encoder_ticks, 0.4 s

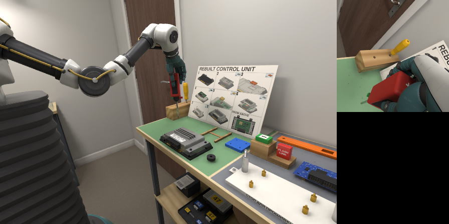R joints 48 20 77 36 -94 -32, 614 -324 234, 2 -4 -100, 83 55 -1, 35, tips 15 22 124, 26 71 126, 2 73 126, -13 61 121, -28 65 109. Torso joints 442. Base. Camera 69 -874 356, 63 71 -32, 72 -68 -9
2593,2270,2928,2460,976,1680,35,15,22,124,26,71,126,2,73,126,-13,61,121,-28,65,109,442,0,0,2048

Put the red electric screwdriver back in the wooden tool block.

2650,2141,2861,2214,1043,1857,20,23,73,97,20,38,112,5,52,118,-13,64,121,-28,65,109,442,0,0,2048
